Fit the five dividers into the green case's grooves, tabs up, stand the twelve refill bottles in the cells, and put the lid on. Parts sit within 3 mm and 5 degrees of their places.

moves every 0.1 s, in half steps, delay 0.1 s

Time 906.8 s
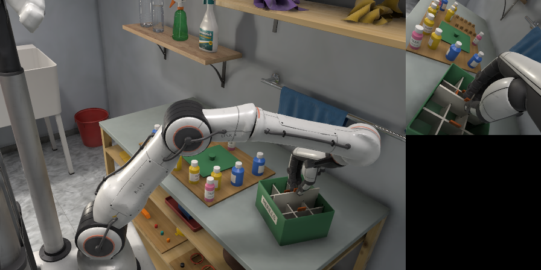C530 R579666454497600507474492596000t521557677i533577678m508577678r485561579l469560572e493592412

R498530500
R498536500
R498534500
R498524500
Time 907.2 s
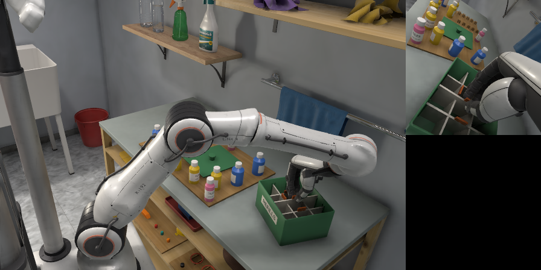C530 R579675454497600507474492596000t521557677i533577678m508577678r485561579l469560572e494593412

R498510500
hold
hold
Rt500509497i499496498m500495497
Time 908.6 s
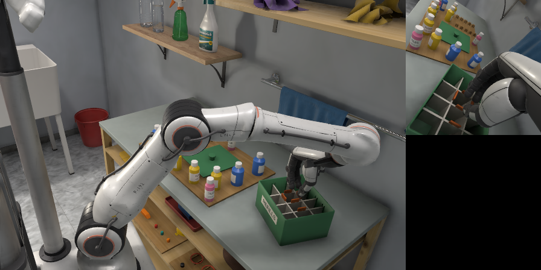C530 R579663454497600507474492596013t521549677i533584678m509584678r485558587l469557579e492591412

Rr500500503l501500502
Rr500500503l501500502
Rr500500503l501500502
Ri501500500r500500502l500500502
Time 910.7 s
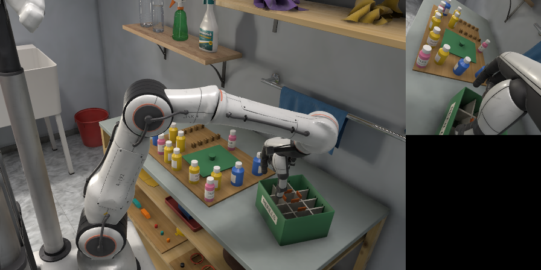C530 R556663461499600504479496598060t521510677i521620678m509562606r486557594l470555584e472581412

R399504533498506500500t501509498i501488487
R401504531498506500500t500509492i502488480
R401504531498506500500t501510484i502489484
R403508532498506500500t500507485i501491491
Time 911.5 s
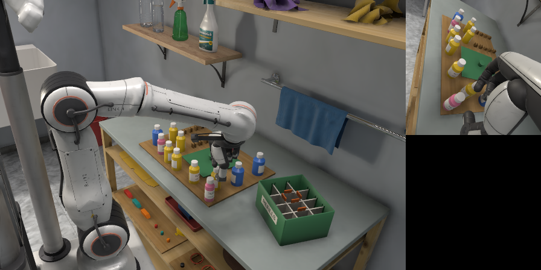C530 R514668475500600499488501599024t523533656i524596657m509561606r486557594l470555584e433575404

Rt501502499
Rt501503500
Ri500498499m500500499
R500500498500500500500t501505499i501496498m500500497r500500498l500500498
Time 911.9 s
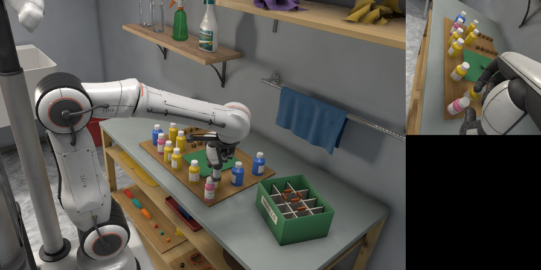C530 R513668476500600500488500599022t524536655i524596657m509561606r486557594l470555584e432575403

Rt500501500i500499500m500501500r500500499l501500500
R500506502r501500500
R499524510t500503501i500496501m500500502r500500501
R498538514m500500501l500500501
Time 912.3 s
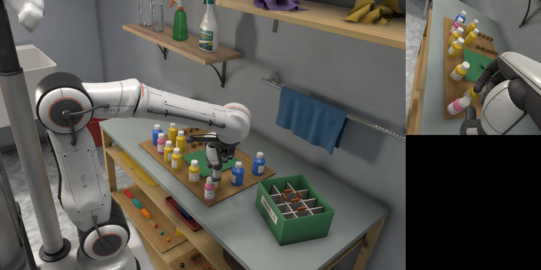C530 R513669476500600500488500599019t524538654i524595656m509562605r486557593l470555584e432575404

R499542508t501505500i501495500
R500530502t500504500i500497500
R500514498i500498500
Rt500502500
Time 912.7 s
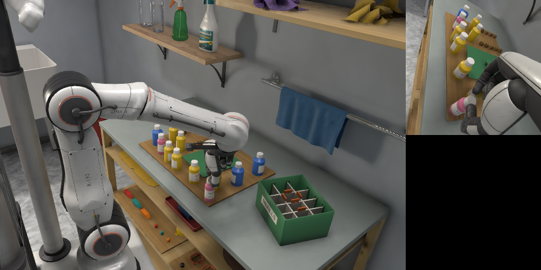C530 R513677478500600499488501599011t524543655i525589657m509562605r486557594l470555585e436575405

Rt500501498i501495498m500500499r500500499l500500499
Rt500499500i500499500m500501500r500501500l501500500
Rt500501500m500500501r500501500
Rt500500501m500500501r500500501
Rt500501500
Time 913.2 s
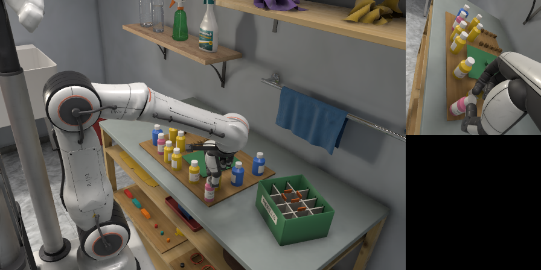C530 R513677478500600500488500599009t524545655i525588657m509562606r486558594l470555585e436575405

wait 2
Rt500504500i501495500
R502498500500502500500t500505500
Ri501494500
R500500498500500500500t500499500i500499499r500500499
R498500498500498500500t501505497i501494497m500500498r500500497l500500498
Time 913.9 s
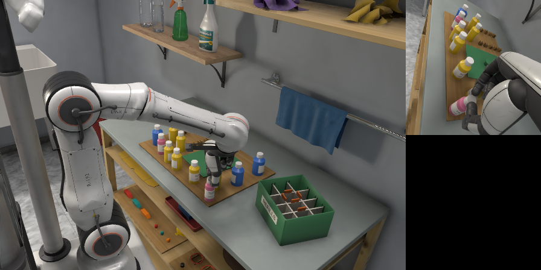C530 R514677478500600500489500599004t524547655i526585657m509562606r486557594l470555585e436575405

Rt502512494i502489494m500499495r500500496l500500496
Rt502516492i503485492r500500496l501500496
Ri502485492m500500495r500500496l501501496
R500496498t501517492i502484492m500500495r500500496l501501496
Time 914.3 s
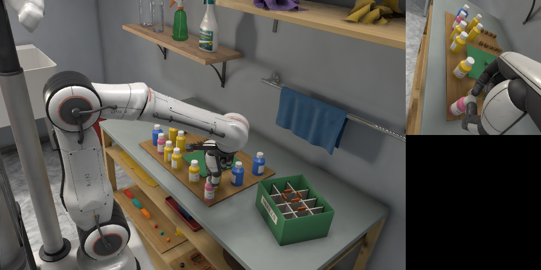C530 R513677478500600500488500599004t525547655i526584657m509561601r486557590l470555581e436575405

R502486498r500500496
R515466492m500500496r500501496l500501497
R531448482t502517492m500500496r500501496l500501497
R550434470
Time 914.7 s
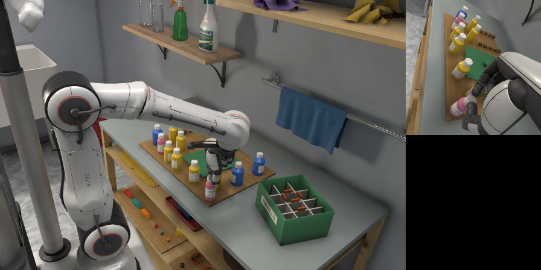C530 R516672477500600500488500599004t524547655i525584657m509561595r486557585l470557576e435575405

R563430462m500501496r500501496l500501497
R572428457
R576430456
R581440452m500502498r499502498l500501499
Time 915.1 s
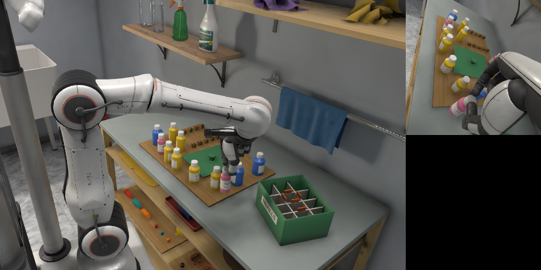C530 R529657469500600501488499599004t525547655i525584657m509562591r486558581l469558573e442575408

R585454449
R592472445
R596486444
R594498446
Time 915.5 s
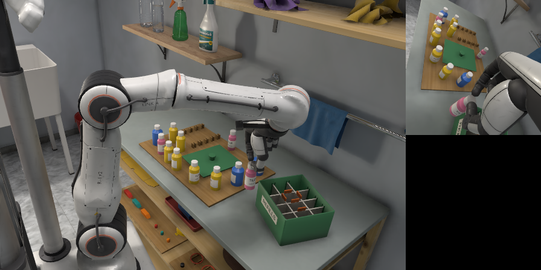C530 R546648459500600500488500599005t525547655i525584657m509564589r486560580l469559572e454576410

R592506445
R574510455
R551508468
R526504483
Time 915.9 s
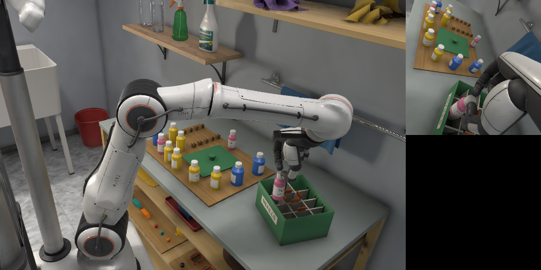C530 R566650448499600500488500599005t525547655i525584657m509564589r486560580l469559572e474581409

hold
hold
hold
hold
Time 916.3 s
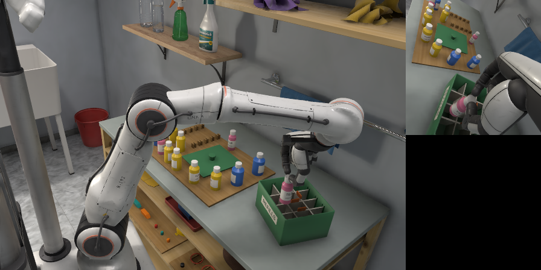C530 R568650446499600500488500599005t525547655i525584657m509564589r486560580l469559572e475582409

hold
R496496499
hold
hold
hold
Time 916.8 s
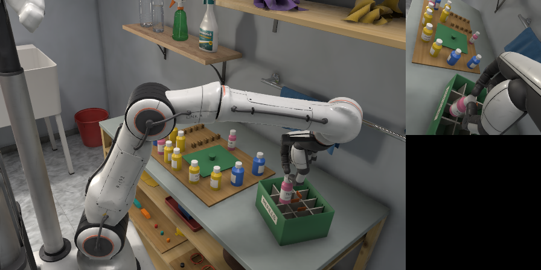C530 R568650446500600500488500599005t525547655i525584657m509564589r486560580l469559572e474581409

R498516502
R496534501
R496544501
R496548499
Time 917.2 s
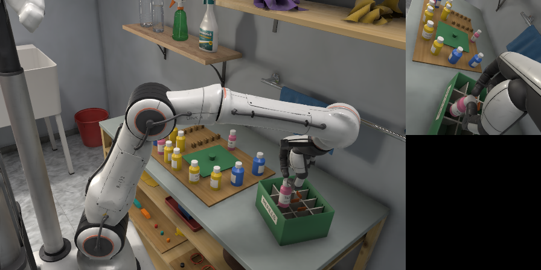C530 R567655447499600499488500599005t525547655i525584657m509564589r486560580l469559572e474582409

R498558498502500500500
R501568496504500503500
R503570496504500503500
R502566498502500502500
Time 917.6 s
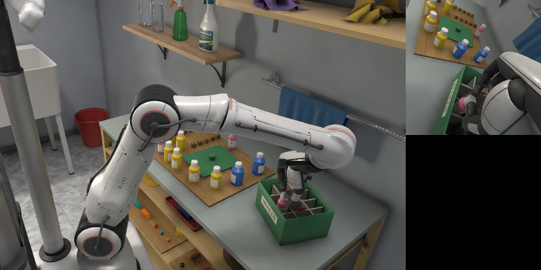C530 R568671446497600501488498599005t525547655i525584657m509564589r486560580l469559572e478583409

R500548498
R498528498502500500500
R498510498
hold
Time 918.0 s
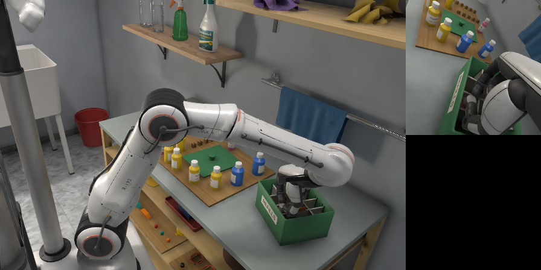C530 R568678446496600502488497599005t525547655i525584657m509564589r486560580l469559572e481585409

hold
R498500500t501513494i503488494r500501500
R498500500500502500500t500504498i501496498
Rt500499500i500501500r500499500
R498496500t500498500r500499500
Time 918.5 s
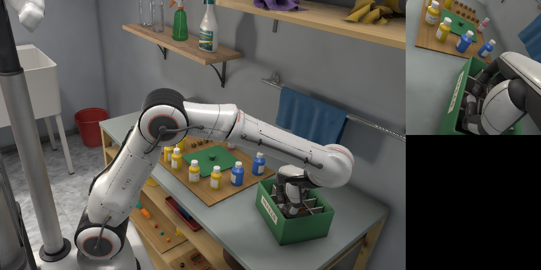C530 R568678446496600502489497599006t524547655i526584657m509564589r486560580l469559572e481584409

R498488500t500497500i499502500
R498478500t500496500i499505500m500499502r500500501l500499501
R498458500t500492500i499509500m500499508r500500505l501498505
R497444504500498500500i499509500m500499508r500499505l500498504
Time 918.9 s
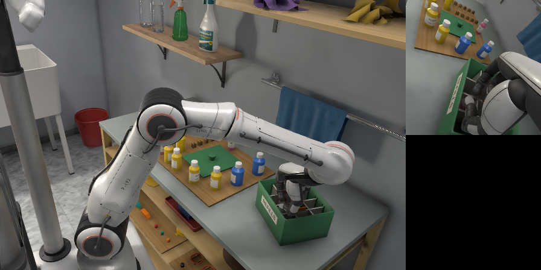C530 R568674446496600502489497599012t524543655i525590657m509563592r486559582l469558574e479584409

R492444527m500500509r500498510l501498508
R485460556m500500508r500499507l500499505
R479478582498500500500m500499507r500499506l500500504
R475492596i500500499r500500503l501500502
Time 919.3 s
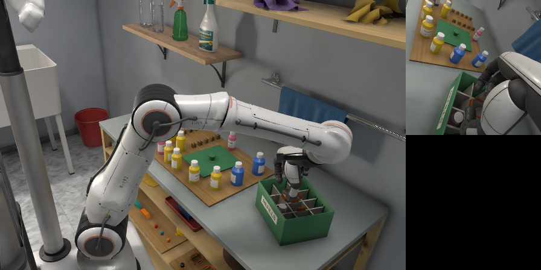C530 R566665455497600502488498599020t524538655i524596657m509562602r486557591l469556581e477583411

R472498603500500498500r500500503l501500502
R472500603m500500501l501500502
R473498601l500499502
R473498601
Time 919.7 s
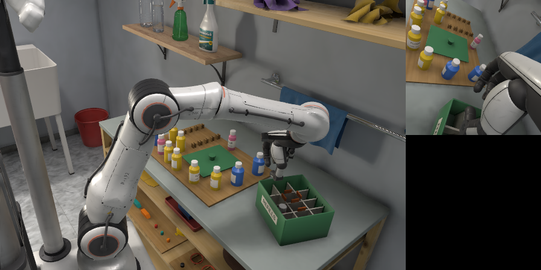C530 R560665480497600500488500599020t524538655i524596656m509562605r486557594l470556584e474582418

R475498602503500496500
R475500602
R473500601
R473498601
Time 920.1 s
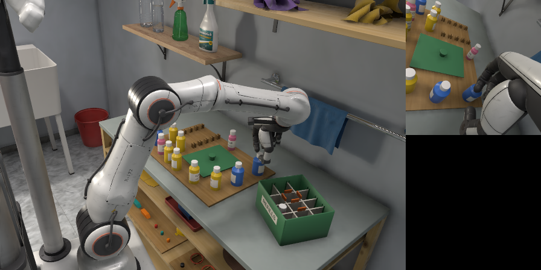C530 R555665502498600500488500599020t524538655i524596656m509562605r486557594l469555584e474583425

R473496601502500498500
R475498602
R475498602503500496500
R475500602
